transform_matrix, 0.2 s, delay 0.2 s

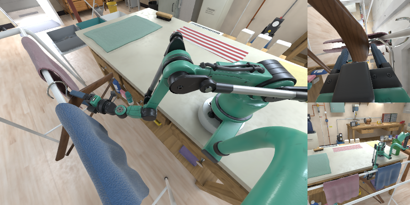R 411 344 45, 88 47 3, -5 3 100, 57. Camera 50 292 372, 39 -37 -85, -69 -73 0
matrix: -0.468 -0.047 0.882 0.411 0.883 0.027 0.470 0.344 -0.046 0.999 0.029 0.045; gripper: 0.057

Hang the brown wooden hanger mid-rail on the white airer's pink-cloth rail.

matrix: -0.468 -0.042 0.883 0.411 0.882 0.034 0.470 0.344 -0.049 0.999 0.021 0.045; gripper: 0.065
